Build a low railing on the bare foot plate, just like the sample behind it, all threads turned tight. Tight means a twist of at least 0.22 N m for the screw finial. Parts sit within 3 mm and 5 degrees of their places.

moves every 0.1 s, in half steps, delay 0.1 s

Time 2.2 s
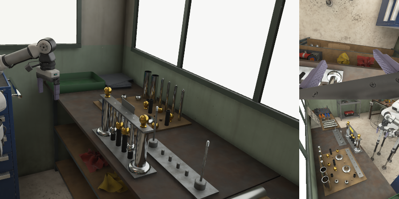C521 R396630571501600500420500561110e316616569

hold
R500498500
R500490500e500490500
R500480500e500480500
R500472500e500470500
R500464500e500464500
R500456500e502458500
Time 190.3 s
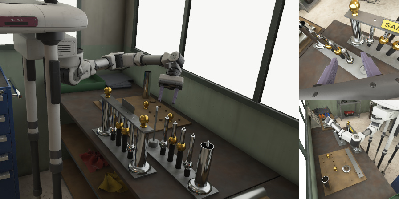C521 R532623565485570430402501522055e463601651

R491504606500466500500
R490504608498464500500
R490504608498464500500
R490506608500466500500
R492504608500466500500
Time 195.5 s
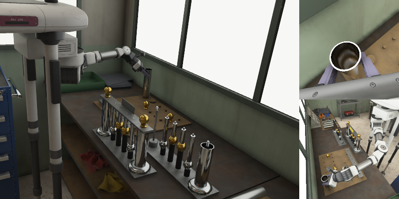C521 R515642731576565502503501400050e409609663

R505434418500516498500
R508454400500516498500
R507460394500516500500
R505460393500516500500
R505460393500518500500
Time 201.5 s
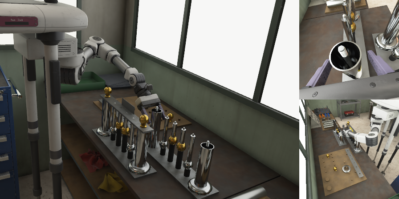C521 R525649566549564441422501437090e433586661

hold
hold
hold
hold
R500480500
R500442500
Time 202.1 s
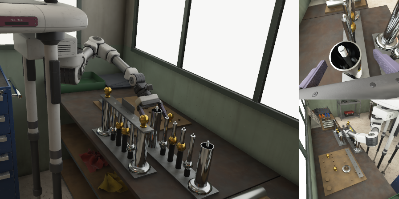C521 R525648565549565441423500437110e433586661

R499410504500498500500
R499396508500496500500
R495404530500492500500
R489422561500488498500
R484458587500486500500
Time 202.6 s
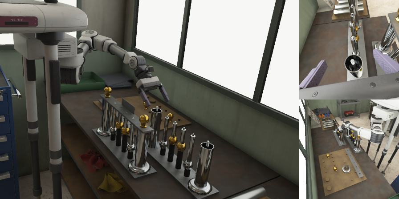C521 R524625570551565444426501433110e425578660

R480502600500484500500
R477534604500484500500
R475548601500484500500
R474550599500484500500
R472550599500484500500
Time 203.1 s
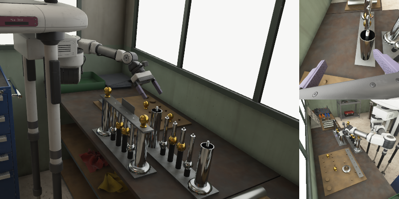C521 R518629596559564451436501423110e402587661

R470550598500484500500
R470550598500484500500
R468550598500482500500
R464550597500484502500
R464550597502484502500
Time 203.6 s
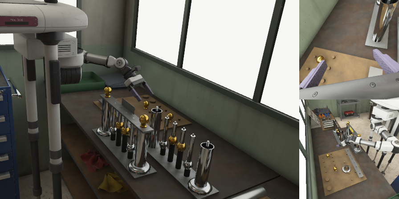C521 R511641620565564460447501415110e382600656

R462550597502484500500
R460550596500484500500
R458548594500482500500
R458550594500482500500
R456550594502484500500
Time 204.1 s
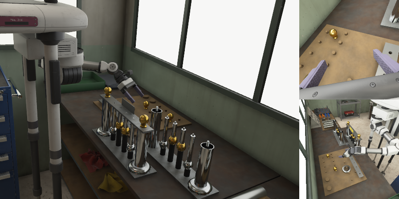C521 R499655648571564471462501408110e369610649

R455550591502484502500
R454546587500484502500
R457542578500486500500
R463536566500488500500
R476524544500492500500
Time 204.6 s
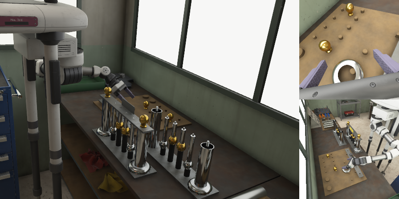C521 R487668671574565481475500403110e363619643

R490512521
hold
R500500500
hold
hold
R500528500
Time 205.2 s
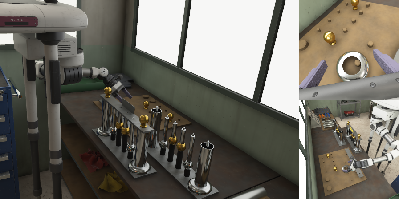C521 R485670675574565483477500403110e362621641

R500554500
R500558500
R500542500
R500524500
hold
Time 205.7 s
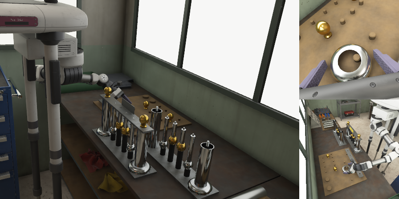C521 R485681675574565483477500403110e363627641

hold
hold
R500500500500498500493
hold
hold
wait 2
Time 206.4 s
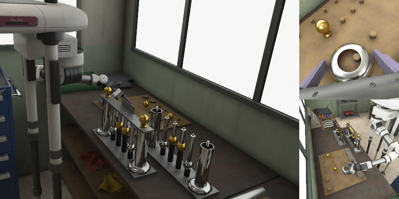C521 R485682675574565483478500402110e363627640

R500500500500500500493
hold
R500500500500500500493
hold
hold
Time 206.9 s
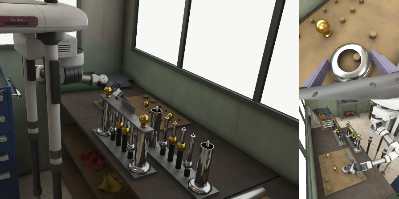C521 R485682676574565483478501402098e363627640

R500486500
R500464500
R506440491502504502500
R519422475502508502500
R535420456501510504500
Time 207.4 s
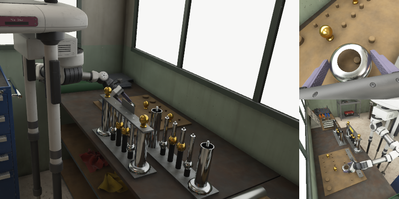C521 R485675675574565483477501403097e363623641

R548432436499512504500
R555444423501512504500
R556448417501512504500
R554448414501514504500
R552448414501514504500
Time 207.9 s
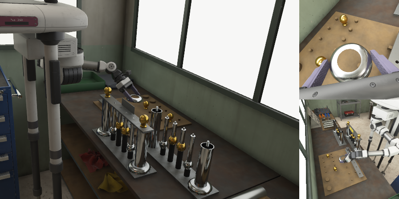C521 R497657658569568477467501406097e369608649

R548450413502512502500
R545448413502512502500
R541448410501512504500
R539448408501514504500
R537450407501514504500
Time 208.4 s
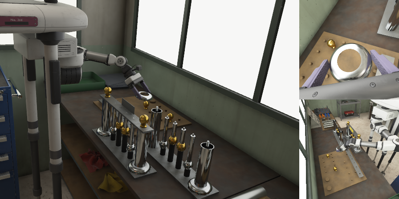C521 R510643634563571470456501410097e382594656

R535450407501512504500
R531448406502512502500
R528448403502514502500
R524448403501514504500
R522450402503512505500
